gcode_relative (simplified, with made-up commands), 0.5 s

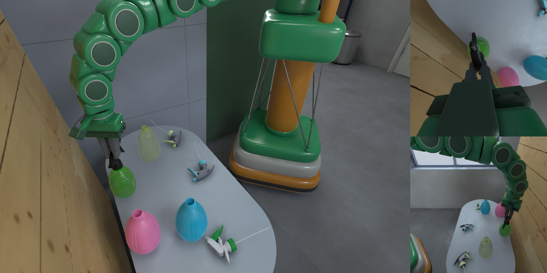R 508 710 180, 0 0 -100, -97 -22 0, 14. Camera 113 1118 619, 22 -77 -60, -96 -27 0

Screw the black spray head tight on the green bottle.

G91 G1 X-1.0 Y0.0 Z0.8 A0.2 B-0.1 C0.0 S46.8
